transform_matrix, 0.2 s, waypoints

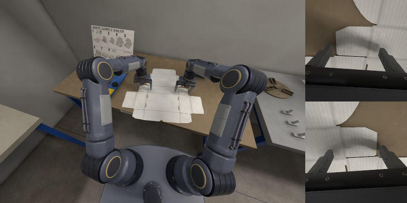R 585 -170 26, 0 4 -100, 0 -100 -4, 100. L 586 130 25, 0 -4 -100, 0 -100 4, 100. Base. Head 6 54. Camera 46 7 613, 58 6 -82, 10 -99 0
right matrix: 1.000 0.004 -0.005 0.585 0.004 -0.999 0.039 -0.170 -0.005 -0.039 -0.999 0.026; gripper: 0.100
left matrix: 1.000 0.000 0.003 0.586 0.001 -0.999 -0.039 0.130 0.003 0.039 -0.999 0.025; gripper: 0.100
base: 0.000 0.000 0.000
head: 0.100 0.951

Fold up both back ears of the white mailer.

right matrix: 1.000 0.005 -0.004 0.585 0.006 -0.999 0.037 -0.171 -0.004 -0.037 -0.999 0.018
left matrix: 1.000 0.001 0.004 0.586 0.001 -0.999 -0.039 0.130 0.004 0.039 -0.999 0.017
base: 0.000 0.000 0.001
